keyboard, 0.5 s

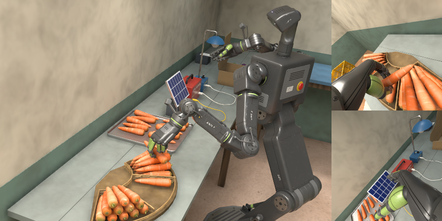R 323 526 1970, -82 49 -30, -21 24 95, 96, tips 15 -12 123, 21 106 124, 4 106 125, -13 107 122, -28 104 102. L 38 761 1293, -5 99 11, 80 -3 60, 25, tips 15 -27 125, 23 -66 125, 6 -67 125, -10 -42 56, -22 -41 51. Base. Camera 915, 4 41 91, 100 -9 0

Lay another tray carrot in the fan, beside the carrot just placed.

L> d1 f18 s42 i9 q16 l9 x15
